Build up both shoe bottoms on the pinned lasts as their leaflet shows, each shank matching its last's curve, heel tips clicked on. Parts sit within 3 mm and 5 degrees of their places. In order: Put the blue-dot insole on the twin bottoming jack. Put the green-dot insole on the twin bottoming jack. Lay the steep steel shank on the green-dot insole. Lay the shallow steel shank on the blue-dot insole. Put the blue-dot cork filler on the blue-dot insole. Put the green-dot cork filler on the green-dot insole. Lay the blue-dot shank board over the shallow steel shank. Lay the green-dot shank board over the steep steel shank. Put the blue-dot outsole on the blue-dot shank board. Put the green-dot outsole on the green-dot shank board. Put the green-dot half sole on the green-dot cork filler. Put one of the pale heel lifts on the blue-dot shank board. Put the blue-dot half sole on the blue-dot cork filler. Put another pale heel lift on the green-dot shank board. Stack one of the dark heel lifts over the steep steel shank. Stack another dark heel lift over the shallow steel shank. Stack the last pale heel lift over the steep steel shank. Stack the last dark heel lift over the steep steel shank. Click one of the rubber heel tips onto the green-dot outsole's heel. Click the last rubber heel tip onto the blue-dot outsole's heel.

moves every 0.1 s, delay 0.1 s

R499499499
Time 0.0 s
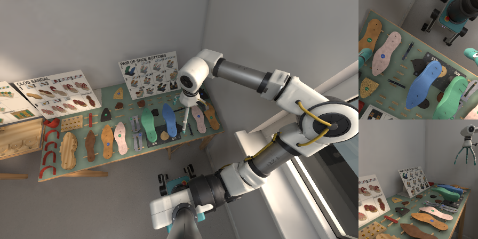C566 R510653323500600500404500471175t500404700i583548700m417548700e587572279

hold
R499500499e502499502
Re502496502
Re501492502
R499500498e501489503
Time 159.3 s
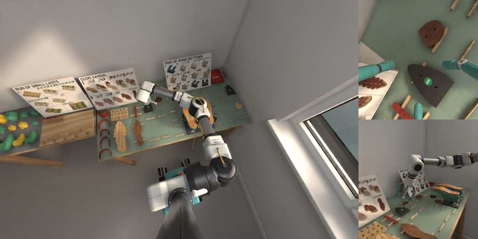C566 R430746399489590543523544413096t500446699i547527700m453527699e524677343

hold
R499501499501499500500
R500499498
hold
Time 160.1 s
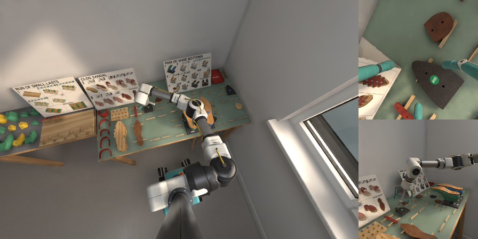C566 R428751399489589544523546414096t500446699i547527700m453527699e522679343

R500523499
R500515498
hold
hold
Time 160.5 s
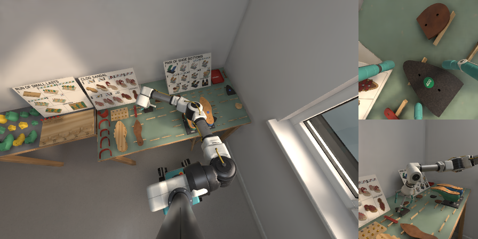C566 R428758399489589543523545414096t500446699i547527700m453527699e522682341

R499499499t500503500i498499499m503498500
Rt500508500i493496499m508496500
Rt500512500i490494500m511494500
Rt500505500i496497500m504498500
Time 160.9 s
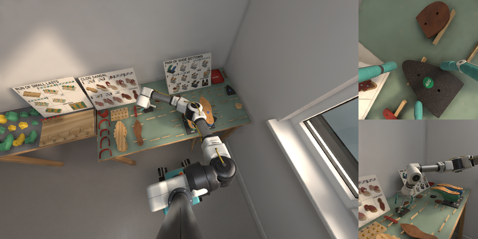C566 R428759399489589543523545414081t500455699i542524699m459523699e521682341

Rt500499500m502499500
Rt500502500i494498500m506498500
hold
Rm505498500
Rt500502500i494498500m505498500
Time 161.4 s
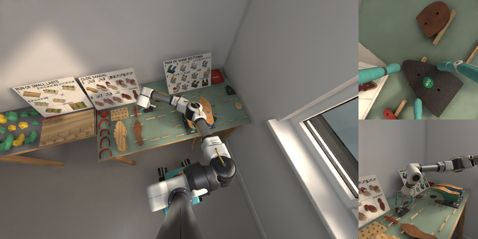C566 R428758399489589543522545414074t500458700i539521699m462521699e521682341

R500500499t500502500m505498500
Rt500502500i495499500
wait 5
R499499499
R499498499
R499497499
R500494499m505499499
R500487499i495499499
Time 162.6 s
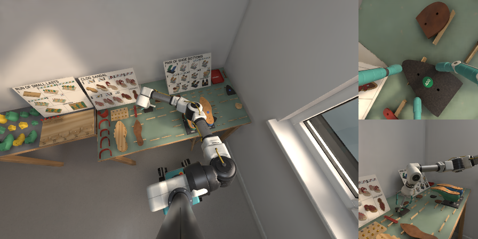C566 R428758399489589543523545413070t500461700i538520700m462519700e522682341

R500478499
R501466498
R507458498
R522459496
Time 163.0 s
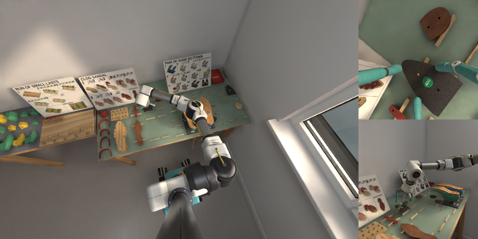C566 R429750399489589544522545414070t500461700i537520699m463519699e524677343

R538467494498500499500
R553475492497500499500
R560479492496500499500
R563482491496500499500
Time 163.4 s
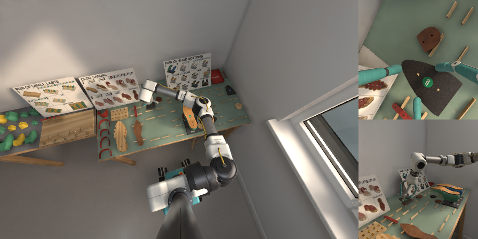C566 R442739397489590542523544413069t500461700i537520699m463519699e541674347

R563482490496500498500
R563482490495500498500
R563482490495500498500
R563482491495500498500
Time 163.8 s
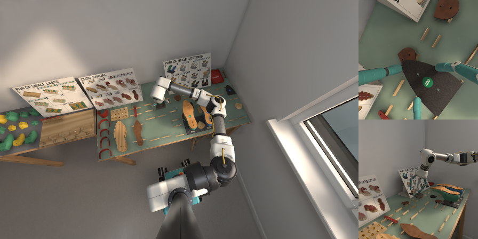C566 R464733394490592538523539411069t500461700i537520699m463519699e561671345

R563482491495500498500
R563482491495500498500
R563482491495500498500
R563482490495500498500
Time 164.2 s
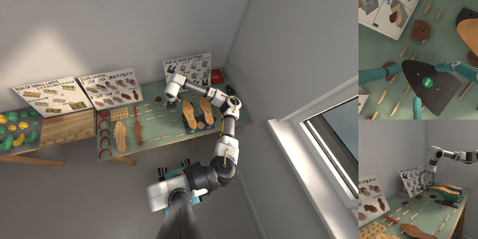C566 R487727390491594533524534409069t500461700i537520699m463519699e580668340

R560483491496500499500
R552487492497500499500
R542494493498501499500
R528505495
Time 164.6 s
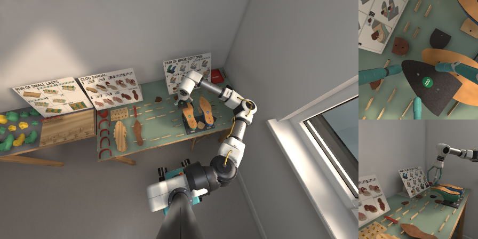C566 R507722387492595529524530408069t500461700i537520699m463519699e595665333

R516514497499500499500
R506514498
hold
hold
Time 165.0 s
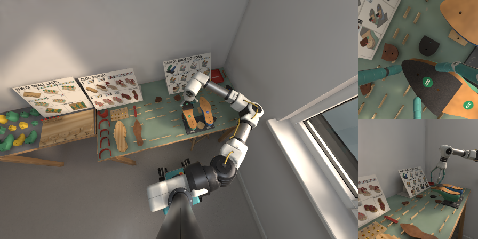C566 R513726387493596527524528407069t500461700i537520699m463519699e598666330

hold
R500500498499501500500
R501502497498501500500
R501502497
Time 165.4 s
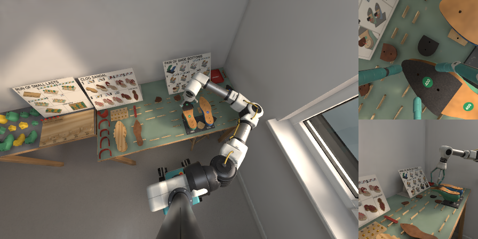C566 R513727386493596527524527407069t500461700i537520699m463519699e598666330

hold
R500502498
R499504498
R499506499
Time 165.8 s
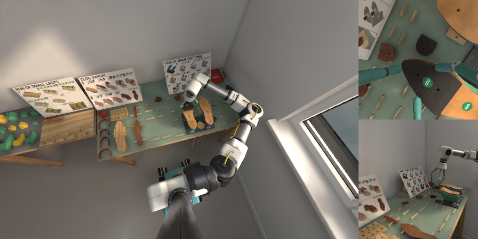C566 R513728386493596526524527407069t500461700i537520699m463519699e599667330

R499506499
hold
hold
hold
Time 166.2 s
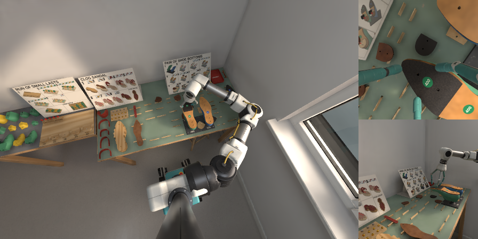C566 R513730386493596526524527407069t500461700i537520699m463519699e599668330

hold
Rt500499500i497500500m503500500
Rt500495500i501502500m500502500
Rt500491500i505504500m495505500
Rt500491500i506505500m494505500
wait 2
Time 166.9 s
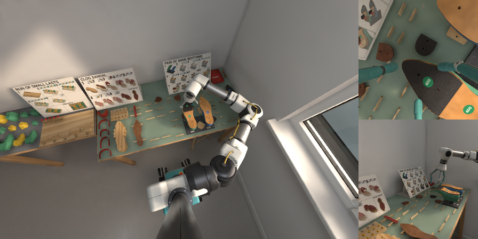C566 R513730386493596526524527407085t500451700i542524699m458524699e599668330

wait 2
R499493499
R500482499
R506477499
R518482498
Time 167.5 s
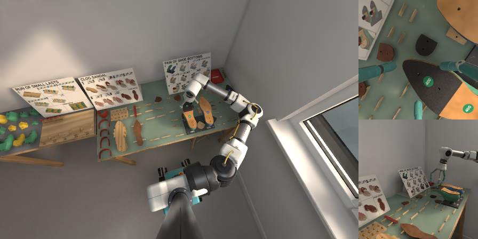C566 R513727386493596526524527407087t500450700i543525699m457525699e599666330

R535491499
R552497500
R562499500
R567500500
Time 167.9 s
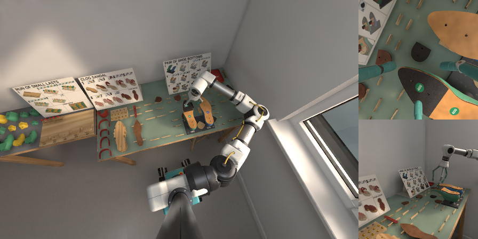C566 R527724386493596526524527407087t500450700i543525699m457525699e610663321

R567501500
R567500501
R566500500
R566500500
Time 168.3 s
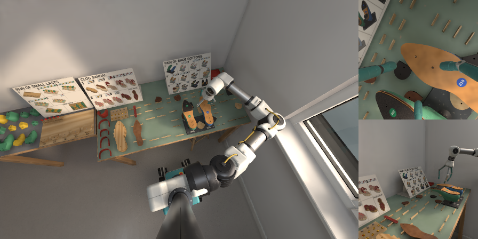C566 R550725387493596526524527407087t500450700i543525699m457525699e622659306

R566500500
R567500500
R562500500
R553500500
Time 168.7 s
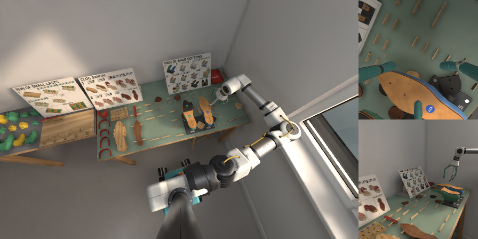C566 R574725387493596526524527407087t500450700i543525699m457525699e630653293

R536499500
R519499499
hold
hold
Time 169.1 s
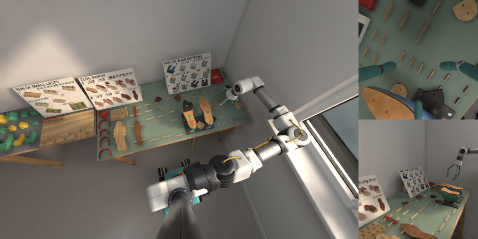C566 R586726388493596526524527407087t500450700i543525699m457525699e631651289

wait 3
R498498499
hold
hold
R498499499
hold
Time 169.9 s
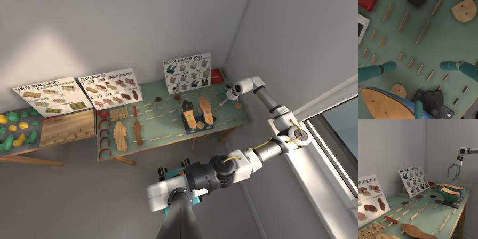C566 R585726388493596526524527407087t500450700i543525699m457525699e631651289

R499499499
hold
B503503500
B510512500
B520525500
B528536500
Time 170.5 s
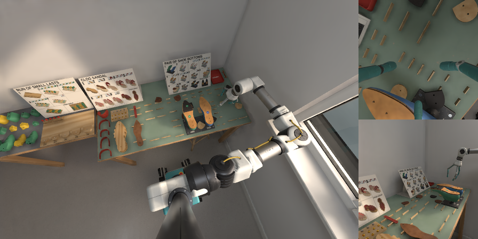C566 R584726388492596526523527407087t500450700i543525699m457525699e626651290

B533542500
B533542500
B529536499
B521525500
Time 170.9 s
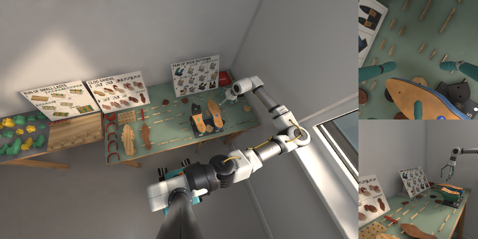C566 R584725387493596526524527407087t500450700i543525699m457525699e629651290

B511511500
hold
hold
hold
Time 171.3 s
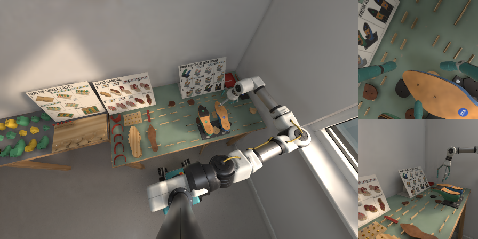C566 R589725388493596526524527407087t500450700i543525699m457525699e635651290

hold
hold
hold
hold
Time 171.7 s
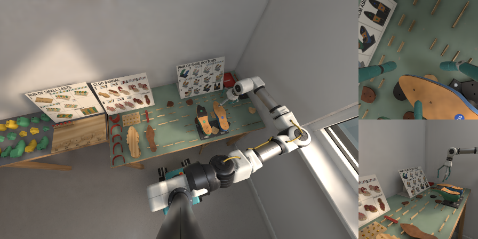C566 R586726388493596526523527407087t500450700i543525699m457525699e631651289

hold
hold
hold
R504494499t500501500i499499500m501499500
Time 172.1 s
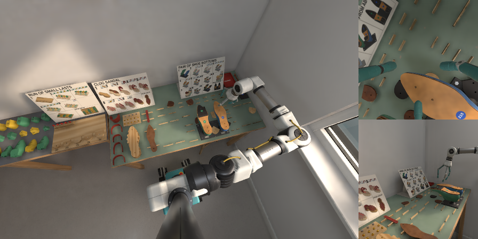C566 R586726388493596526524527407087t500450700i543525699m457525699e631651289

R510492499500498499500t500503500i496498500m504498500
R524497499499494498500t500502500i498499500m502499500
R537507499498488496500t500503500i496498500m504498500
R549516500497483494500t500501500i501500500m499500500
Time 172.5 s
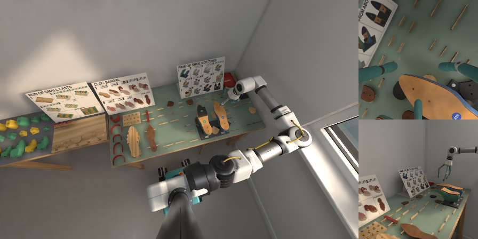C566 R591725388493597525528526407081t500452700i540523699m460523699e632650288

R556519500496478493500
R558520500495475492500
R558520500495473492500
R557521500494471492500
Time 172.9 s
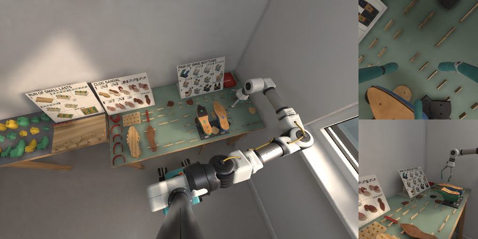C566 R610732388495598518553518417081t500453700i541523699m459523699e632651288

R558520500494470492500
R558520501494470493500
R558520501494470493500
R557520500494472494500
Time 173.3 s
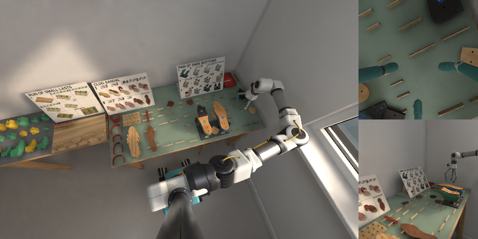C566 R631740388498600509580507441081t500453700i541523699m459523699e630655292

R557520500494474495500
R555520500495477496500
R551519500495480496500
R538519499497486497500
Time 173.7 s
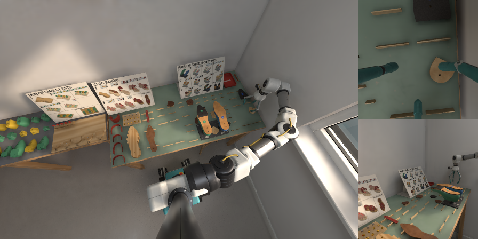C566 R652748388501600502595500468081t500453700i541523699m459523699e624661302

R524518498
R511512497
hold
hold
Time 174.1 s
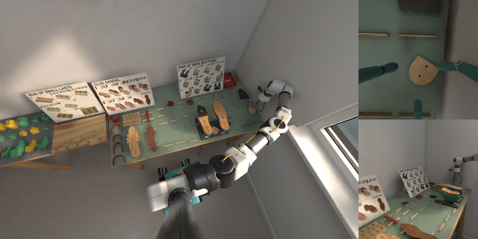C566 R661753388503600500597497477081t500453700i541523699m459523699e621665307

hold
hold
Rt500503500i497499500m503499500
R499499498500500500500t500505500i496498500m505498500
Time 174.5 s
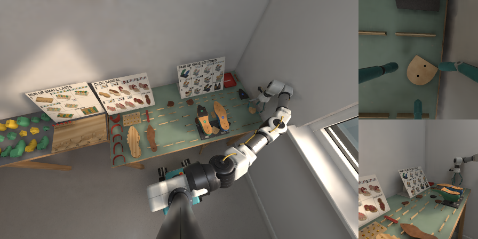C566 R662754388503600500597497477081t500453700i541523699m459523699e622665307

Rt500505500i496498500
Ri497498500
Rt500507499i491495499m508495499
Rt500501500i499499500m502499500
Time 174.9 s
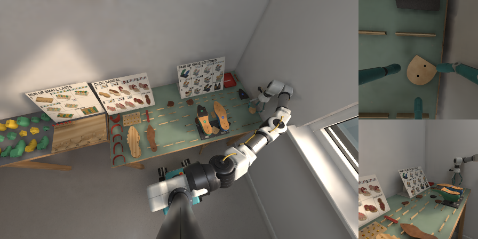C566 R662754388503600500597497477070t500459700i536521699m464521699e622665307

R500498499500499500500m499500500
R501493498500493500500
R502488498500485500500t500499500
R503484498500475499500
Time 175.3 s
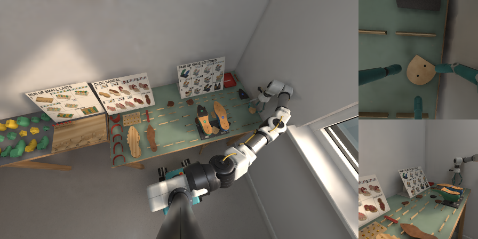C566 R662753388503600500598497482068t500460700i535520699m465520699e622664307

R504484497500470499500
R504490497500472500500
R504497497500480500500
R505510497500489500500
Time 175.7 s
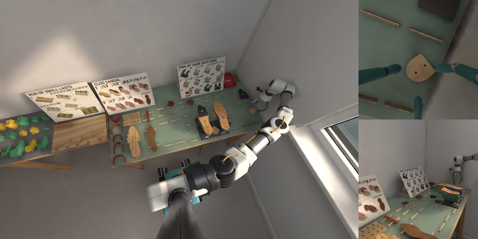C566 R663749388504600501599496515068t500459700i535520699m465520699e623663306

R504522496
R503531496500499499500
R501532498
R502501500500500500500
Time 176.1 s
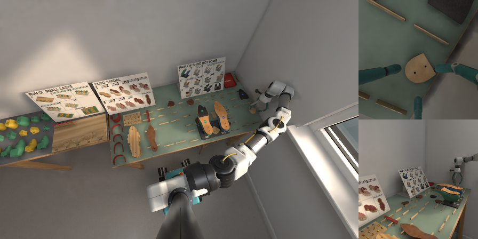C566 R665753388504600501598496522068t500459700i535520699m465520699e623665308

hold
hold
hold
hold
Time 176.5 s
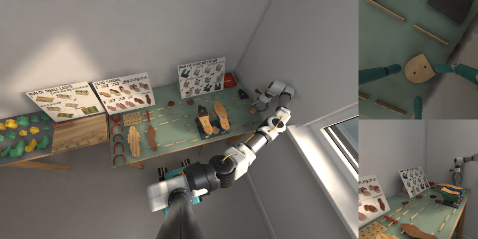C566 R665753388504600501598496522068t500459700i535520699m465520699e623665309

R499500499
R496500498
R492500497
R491500497
hold
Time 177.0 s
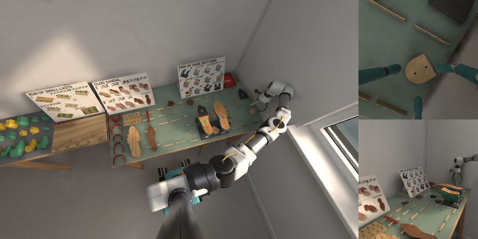C566 R662754387504600501598496521068t500459700i535520699m465520699e623665306

hold
hold
hold
R491491497500504500500t500496500i503502500m496502500
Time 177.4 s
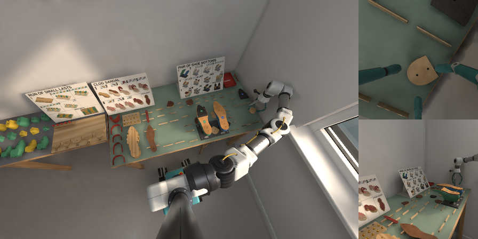C566 R660754387504600501598496521068t500459700i535520699m465520699e622664303

R487487497500510500500t500493500i506504500m494504500
R487487499500521500500i505503500
R491493500500530500500
R495502502500527500500
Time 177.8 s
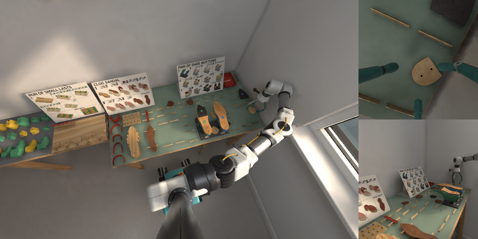C566 R657751387504600500600496506081t500453700i541523699m460523699e623662303

R498508502500518500500
R500507501501509500500
hold
hold
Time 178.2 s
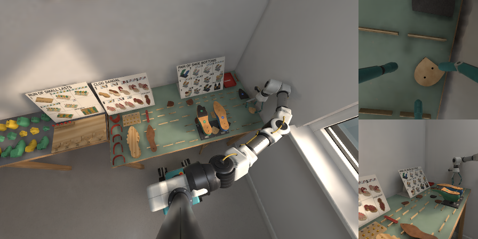C566 R656753388503600499599496484082t500453699i541523699m459524699e622664304

hold
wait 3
R499498497
hold
hold
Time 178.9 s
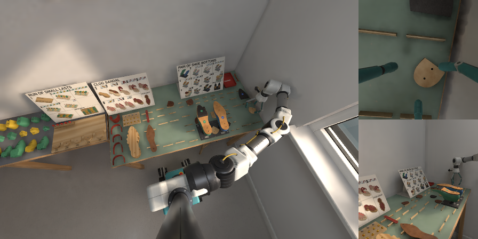C566 R656753387504600500599496484082t500453699i541523699m459524699e622664304

hold
R499506499
R500515499
R500520499
R500518499
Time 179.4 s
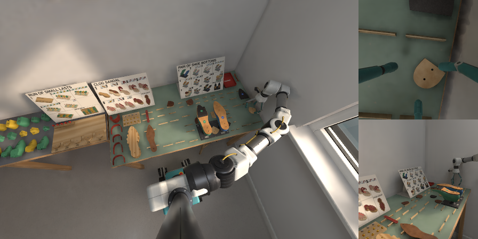C566 R656757388503600500599497484082t500453699i541523699m459524699e621666305

R499515498500500500500
R499513498
R499508498
hold
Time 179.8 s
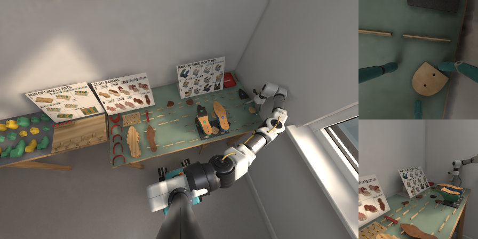C566 R657763388503600499599497484082t500453699i541523699m459524699e619669307

R498499498
Rt500503500i498499500m502499500
Rt500508500i493496500m507496500
Rt500512500i490494500m510494500
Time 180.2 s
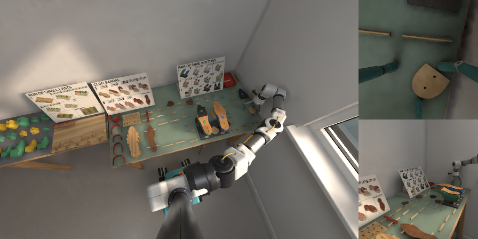C566 R657764388503600499599497484075t500457700i538522699m462522699e619669307

Rt500512500i490494500m510494500
Rt500503500i496498500m503498500
Rt500506499i491495499m509495499
Rt500506498i491495498m510495498
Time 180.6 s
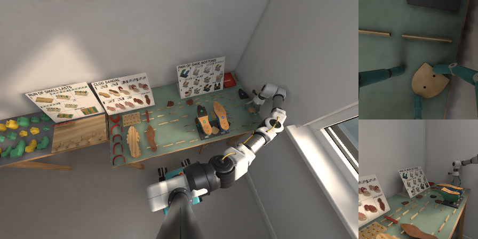C566 R657764388503600499599496484057t500467699i531517699m468517699e619669307

Rt500505499
hold
Rm509498499
hold
hold
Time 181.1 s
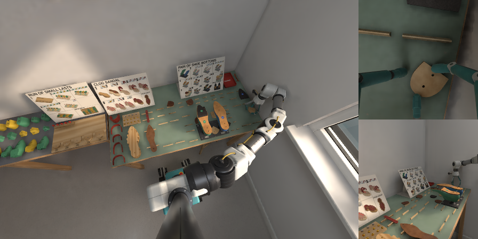C566 R657764388503600499599496484052t500472698i531515699m469515699e619669307

R498498498
R498497498
R498496498
R499493497
R499486497
R498478497
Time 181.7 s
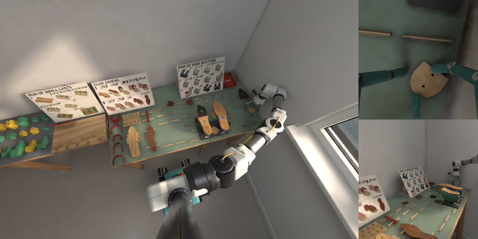C566 R657762388503600499599497484052t500472698i531515699m469515699e620668307

R495469496
R490464492500499500500
R478465484500497500500
R465470474500494500500
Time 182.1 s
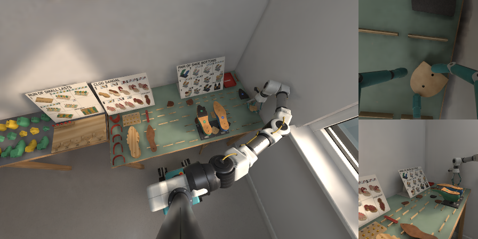C566 R654751386504600500599496485052t500472698i531515699m469515699e624662301

R454474467500492500500
R449476464500491501500
R448477463499490501500
R448478463499489501500
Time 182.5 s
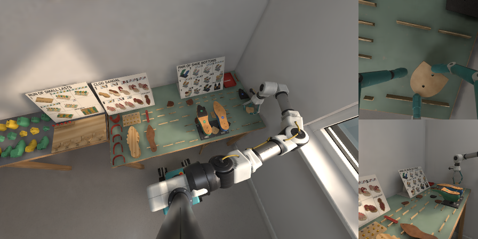C566 R637743375505600500600495495052t500472698i531515699m469515699e632650286

R448477463499488501500
R448477463499487501500
R448477464499487502500
R448477464499487501500e504486479
